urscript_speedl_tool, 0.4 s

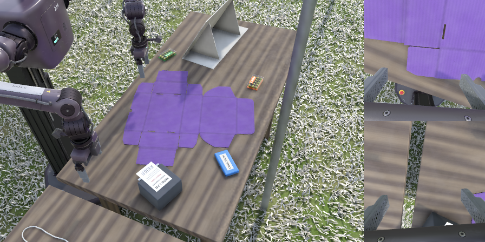R -365 980 727, 0 100 0, 19 0 98, 110. L -234 1037 1320, 3 99 -10, -9 -9 -99, 110. Base. Camera 1156, -4 73 68, 100 6 0

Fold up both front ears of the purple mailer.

speedl(in_tool([0.000, 0.000, 0.000, 0.00, 0.00, 0.00]), a=5) # right
rq_move(0) # right
speedl(in_tool([-0.022, -0.032, 0.001, 0.03, -0.09, 0.05]), a=5) # left
rq_move(0) # left
set_base([0.000, 0.000, 0.000])
